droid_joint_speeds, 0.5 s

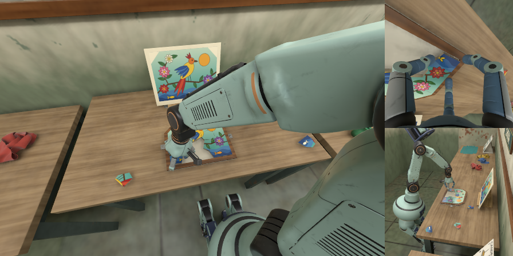R joints -32 1 129 7 37 -69, 272 224 45, -2 19 -98, -8 98 19, 62, tips 0 -39 147, 33 19 146, -34 19 147. Torso joints 172. Base. Head -10 55. Camera 50 197 561, 57 -10 -82, -17 -98 0

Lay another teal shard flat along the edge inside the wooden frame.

[0.47, -0.19, 0.11, 0.06, 0.15, 0.13, 0.54, 0.000, 0.000, 0.000, 0.000, 0.000, 0.000, 0.000, 0.000, 0.000, 0.000, 0.000, 0.000, 0.000, 0.00, 0.00]
